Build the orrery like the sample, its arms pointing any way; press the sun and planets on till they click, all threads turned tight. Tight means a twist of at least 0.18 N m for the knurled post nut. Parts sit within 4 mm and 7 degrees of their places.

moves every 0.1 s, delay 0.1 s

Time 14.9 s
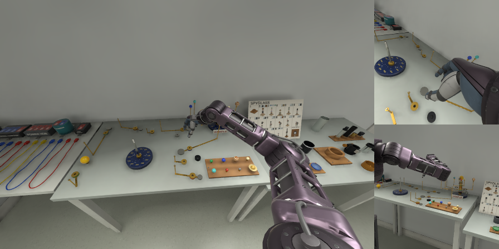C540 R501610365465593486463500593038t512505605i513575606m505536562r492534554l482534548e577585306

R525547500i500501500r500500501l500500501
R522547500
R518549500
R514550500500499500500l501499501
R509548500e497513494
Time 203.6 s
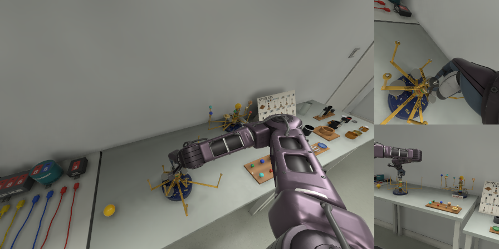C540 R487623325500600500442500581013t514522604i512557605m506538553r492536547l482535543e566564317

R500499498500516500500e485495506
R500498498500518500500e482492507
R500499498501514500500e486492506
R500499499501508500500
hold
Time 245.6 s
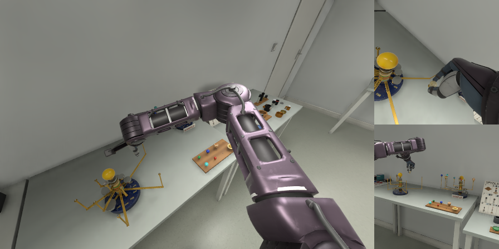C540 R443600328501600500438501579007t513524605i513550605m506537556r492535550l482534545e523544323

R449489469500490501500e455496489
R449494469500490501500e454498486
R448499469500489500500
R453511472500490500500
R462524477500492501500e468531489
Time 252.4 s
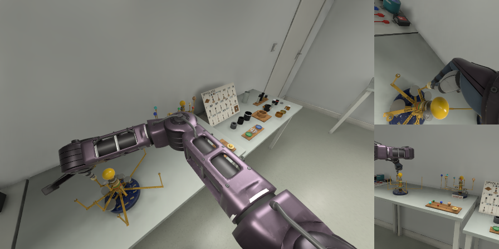C540 R413609310501600500423500563000t512533605i514542605m506537557r492535551l482534546e498558315

R538482516t501479500i499525500m499500505r500500502e536473516
R546495521r500500502l500500501e547484518
R550505525m500500501l500500501e552497517
R550508525r500500502l500500501e553502514
R550510524l500500501e552503510
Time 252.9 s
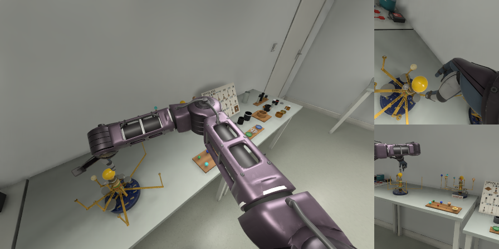C540 R432604320500600500423500563028t513511605i513568606m505536563r492534554l482533548e519552323

R550512523l501500501e553511507
R549513524r500499501l501500501
R550513524
R549513524l500500501
R548513523
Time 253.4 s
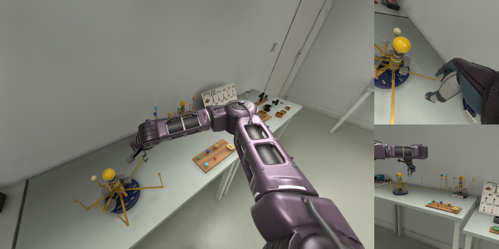C540 R457611332500600500423500563029t513510605i513568605m505536563r492534556l482533549e545558324

R548514523500500500500
R549514524
R550514524e544501485
R548513524
R547514523
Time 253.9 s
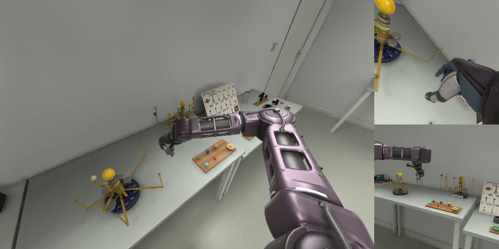C540 R481617344500600500423500563029t513510605i513568605m505536563r492534556l482533550e566560318

R548516523
R547520523
R546523523
R543527522
R540532519e511506492
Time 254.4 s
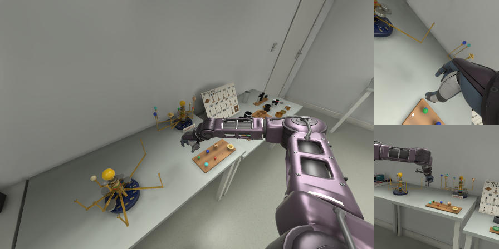C540 R504627356500600500423500563029t513510605i513568605m505536563r492534556l482533550e579563310

R530537515
R521539510
R510534505
R503523501
R500512499
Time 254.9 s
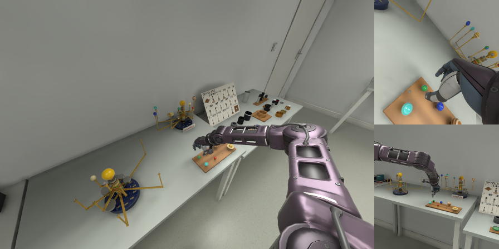C540 R516644362500600500423500563029t513510605i513568605m505536563r492534556l482533550e578568310

hold
hold
hold
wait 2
R498498499
hold
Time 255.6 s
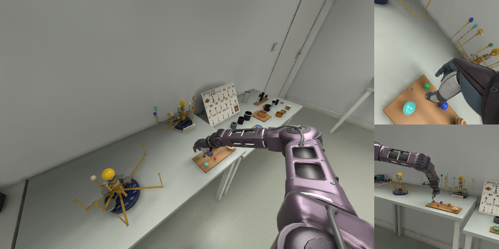C540 R516646362500600500423500563029t513510605i513568605m505536563r492534556l482533550e578568310

hold
hold
R498506499t500505500i500495500
R498512500
R498516500t500505500i500495500
R500515499t500504500i500495500
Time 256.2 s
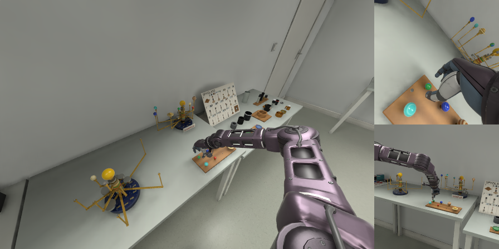C540 R515648363500600500423500563023t513514605i513564605m505536563r492534556l482533550e576570311

R500512498t500504500i500495500
R500508499t500504500i500495500
R499503499t500505500i500495500
Rt500505500i500494500
Rt500505500i500494500
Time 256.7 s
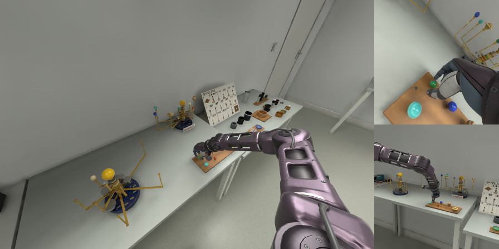C540 R515653363500600500423500563014t513520605i513557606m505536562r492534556l482533550e575572311

Rt500505500i500494500
Rt499505500i500494500
Rt499503500
Rt500505498i501495498m500500499r500500499l500500499
Rt501506498i501494498m500500497r500500497l500500498
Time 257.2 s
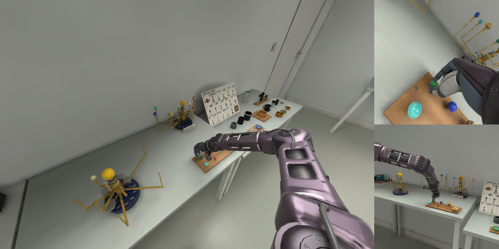C540 R515653363500600500423500563007t512524605i513551606m505536562r492534556l482533550e575572311

Rt501509498i501492498
Rm500500497l501500498
R499498499m500500497r500500498l501500498
R499492499
R498483498
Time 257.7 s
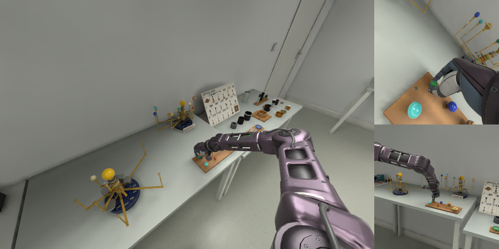C540 R515653363500600500423500563006t513525605i513551606m505537558r492533552l482533547e575572311

R493470494
R486461488m500500499r500501499l500501499
R476458481e505483499
R469462475e500484502
R463467471e495488505
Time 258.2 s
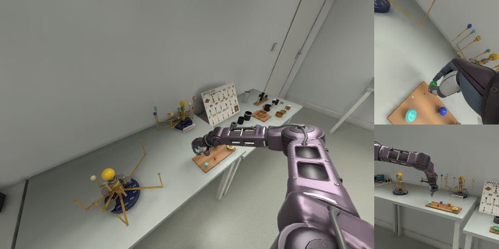C540 R509637358500600501423500563006t513525605i513551606m505537557r492534551l482534546e578565310

R460472468e490496507
R458475467499499500500e484499510
R457478466e481498512
R456480466e474496515
R456482466500500500500
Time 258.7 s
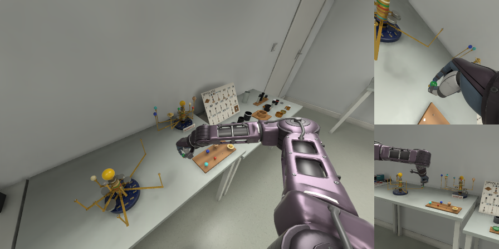C540 R489624342500600500422500563006t513525605i513551606m505537557r492534551l482534546e570563316

R457483466
R457484466
R457484466
R456484466
R456483465e450494510
